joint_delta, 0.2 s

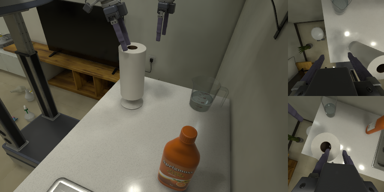R joints -11 86 111 1 -70 -4, 719 -40 1222, 34 8 -94, 24 -97 0, 44. L joints 0 146 197 0 -90 0, 794 170 1207, 0 0 -100, 0 -100 0, 80. Torso joints 957. Camera 990 -594 1479, -25 74 -63, 93 36 6

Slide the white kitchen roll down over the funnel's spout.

R504461460507572493536
